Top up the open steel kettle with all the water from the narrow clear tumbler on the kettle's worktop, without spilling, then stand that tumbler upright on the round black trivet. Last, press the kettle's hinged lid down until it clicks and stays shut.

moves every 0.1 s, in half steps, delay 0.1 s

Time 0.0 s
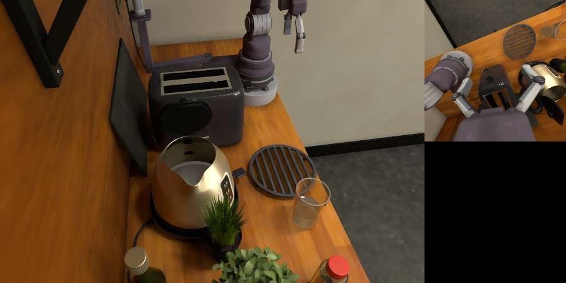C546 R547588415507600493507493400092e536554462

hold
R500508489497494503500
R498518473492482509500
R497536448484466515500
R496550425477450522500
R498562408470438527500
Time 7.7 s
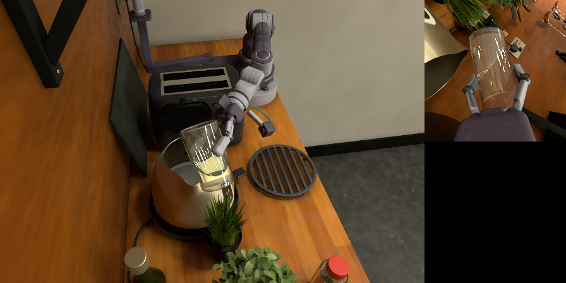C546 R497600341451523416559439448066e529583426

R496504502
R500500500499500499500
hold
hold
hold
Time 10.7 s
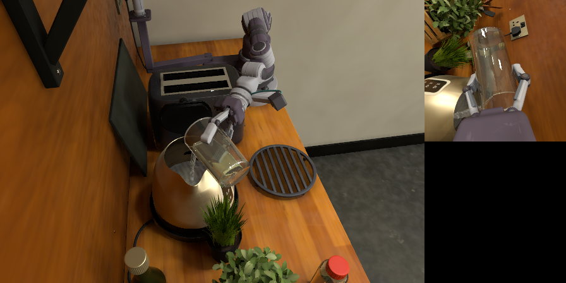C546 R500599341456528415477405481066e526582427

R488472508482514472500
R486474509480516468500
R486476509480516465500
R486480509480514465500
R486484509483512468500
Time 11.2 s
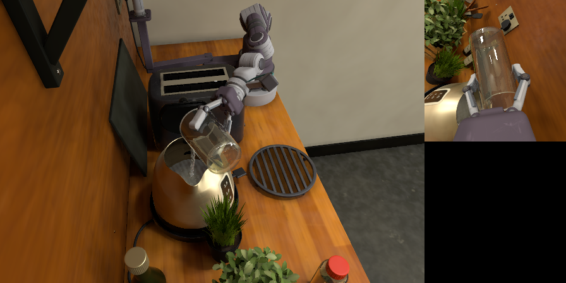C546 R497594343453526416456410497066e525580429

R489488506486510474500
R493490505489508479500
R494494503492506488500
hold
hold
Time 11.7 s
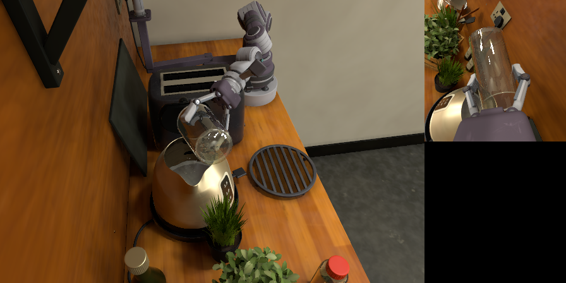C546 R495591344451526417441420510066e523579429

hold
hold
hold
hold
hold
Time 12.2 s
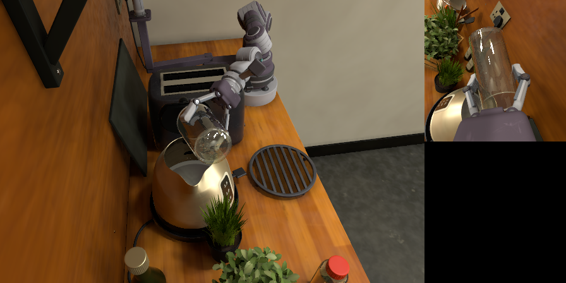C546 R495591344451526417440420510066e523579429

R504498498505502510500
R508496500512506522500
R516494501520508537500
R521492503526508549500
R529492507529506557500
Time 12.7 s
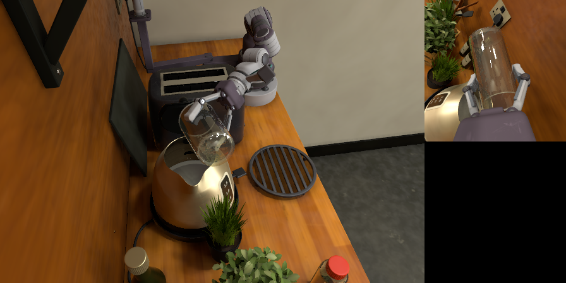C546 R497591344445525420452412505066e527581427

R534492510532504562500
R536494514532500565500
R537498518534496567500
R539502523532492565500
R541506527534488564500
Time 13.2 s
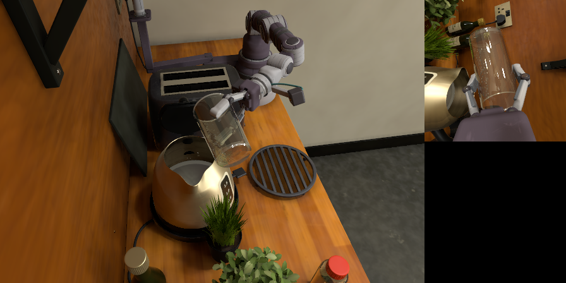C546 R504590347435516426496402482066e537585425

R542510531534484564500
R542512534535482562500
R545516536536478561500
R547520538536474558500e517458532
R550522541538470557500
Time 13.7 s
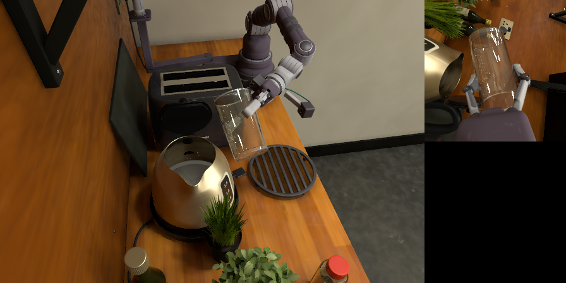C546 R513593353439507421542418461066e539575431

R550526543537468554500
R553530546537464551500
R556532546540462548500
R558536546540460545500
R560540547543458542500
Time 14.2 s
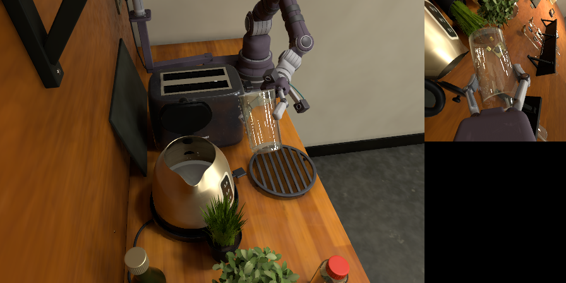C546 R524598362458511410578453458066e541566439

R564548549544454538500
R567556548545452536500
R571572550547452532500
R571588550545452528500
R564608543540458521500
